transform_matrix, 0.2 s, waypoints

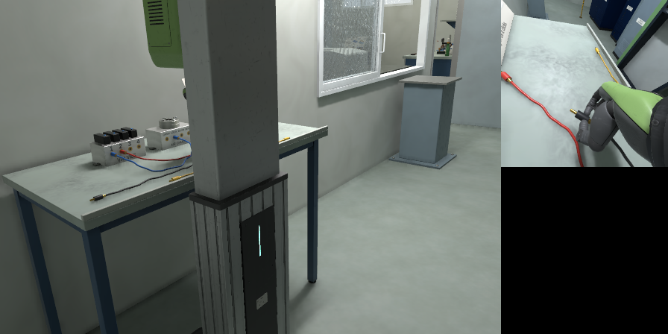R 432 -405 909, 32 5 -95, -62 -75 -25, 3, tips 18 33 106, 18 58 108, 7 45 63, -10 44 55. Base. Camera -802 718 1343, 64 -70 -32, -75 -66 -4
matrix: 0.718 -0.617 0.322 0.432 -0.665 -0.745 0.053 -0.405 0.207 -0.252 -0.945 0.909; gripper: 0.003; thumb: 0.018 0.033 0.106; index: 0.018 0.058 0.108; middle: 0.007 0.045 0.063; ring: -0.010 0.044 0.055
base: 0.000 0.000 0.000

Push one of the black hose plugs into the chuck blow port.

matrix: 0.875 -0.378 0.301 0.476 -0.439 -0.882 0.169 -0.396 0.202 -0.280 -0.938 0.913; gripper: 0.001; thumb: 0.018 0.037 0.105; index: 0.019 0.054 0.106
